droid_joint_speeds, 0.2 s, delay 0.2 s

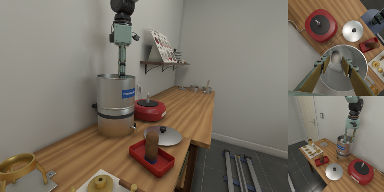R joints 7 40 93 0 48 -48, 850 -107 282, 0 0 -100, -65 76 0, 53. Torso joints 164. Camera 414 471 372, 44 -86 -25, -88 -47 6

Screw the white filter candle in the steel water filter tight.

[0.00, 0.00, -0.01, 0.00, 0.01, -1.14, 0.70, 0.000]
